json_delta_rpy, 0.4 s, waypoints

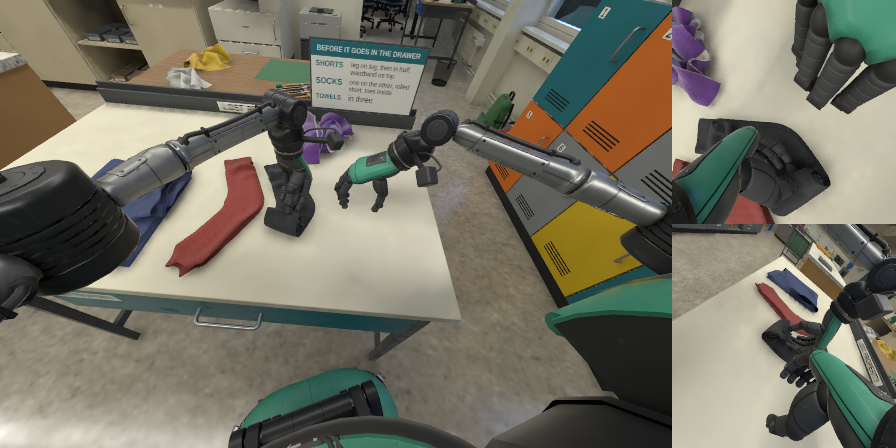R 478 -202 850, -1 -1 -100, 46 89 -1, 54, tips 15 12 125, 21 81 125, 4 81 125, -13 82 122, -27 83 110. L 537 -53 816, -47 40 -79, -61 50 61, 21, tips 15 -29 124, 21 -65 125, 4 -64 126, -12 -65 122, -27 -67 110. Base. Head -17 41. Camera 162 -25 1227, 58 -22 -79, -29 -96 6

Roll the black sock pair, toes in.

{"right": {"position": {"x": 0.0, "y": 0.1, "z": 0.1}, "middle": {"middle_x": 0.0, "middle_y": 0.1, "middle_z": 0.0}, "little": {"little_x": 0.1, "little_y": 0.2, "little_z": 0.0}}, "left": {"position": {"x": 14.3, "y": -12.7, "z": 8.9}, "rotation": {"roll": -3.9, "pitch": -3.8, "yaw": 0.1}, "grip": 0.44, "thumb": {"thumb_x": 0.0, "thumb_y": 10.9, "thumb_z": 0.0}, "index": {"index_x": 0.0, "index_y": -10.8, "index_z": 0.0}, "middle": {"middle_x": 0.0, "middle_y": -10.8, "middle_z": 0.0}, "ring": {"ring_x": 0.0, "ring_y": -10.5, "ring_z": 0.0}, "little": {"little_x": 0.0, "little_y": -10.7, "little_z": 0.0}}}
